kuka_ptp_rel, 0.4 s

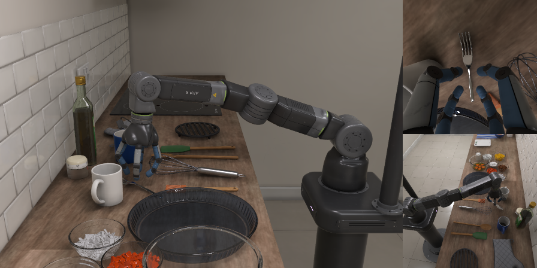R joints 2 68 73 30 114 -95 26, 683 167 51, 10 3 -99, -99 -2 -11, 44, tips 0 -30 147, 30 0 147, 0 30 147, -30 0 147. Camera 516 1296 563, -1 -94 -33, -100 1 1

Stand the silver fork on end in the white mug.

PTP_REL {A1 -1.97, A2 2.17, A3 -0.49, A4 -3.09, A5 -0.69, A6 -0.06, A7 -5.59}
GRIP(43.6)
